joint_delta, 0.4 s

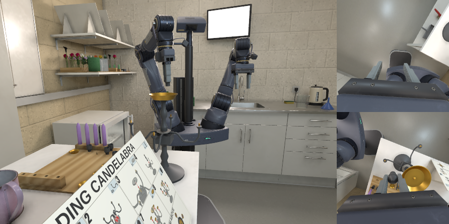R joints -6 11 9 68 -19 105 -82, 421 -245 1297, 0 5 -100, 100 6 0, 27. L joints -20 -11 8 103 -19 91 26, 304 197 1244, 12 0 -99, 0 -100 0, 60. Torso joints 573. Base. Camera 1269 -424 1330, -96 21 -20, 21 98 -1

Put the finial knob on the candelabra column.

R531592533368450544126473 B500500500
